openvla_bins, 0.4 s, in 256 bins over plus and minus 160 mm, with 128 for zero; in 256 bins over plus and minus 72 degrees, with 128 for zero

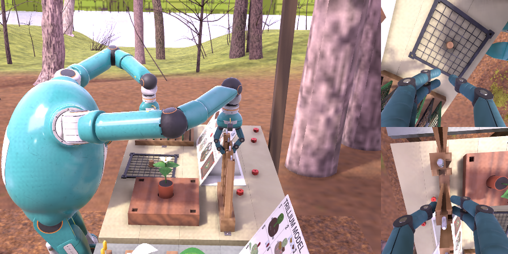R 137 80 1626, -2 92 40, -100 -2 0, 22, tips 0 -20 146, 12 19 147, -12 19 147. L -185 19 2005, -2 92 39, -91 15 -39, 15, tips 0 17 146, 12 -15 147, -12 -15 147. Base. Camera 974, 2 -91 -40

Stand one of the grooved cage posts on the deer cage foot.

128 124 126 128 128 128 6 128 146 119 128 114 122 128 114 122 128 128 128 128 128 128 31 128 128 128 128 128 128 128 128 128 128 128 128
